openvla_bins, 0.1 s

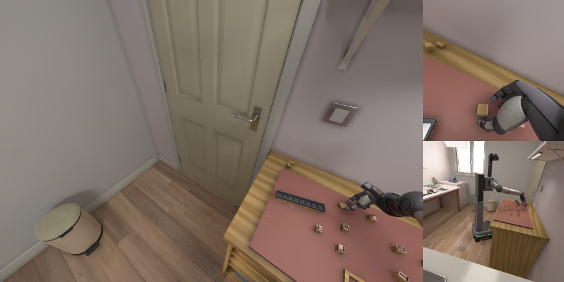R 516 236 554, -38 62 69, 72 -26 64, 22, tips 12 15 104, 13 63 105, 6 37 62, -8 34 55. Base. Head 0 40. Camera 1442, 0 -77 -64

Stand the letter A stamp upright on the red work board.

128 128 128 136 115 121 71 128 128 128 128 128 128 128 128 128 128 128 128 128 128 128 128 128
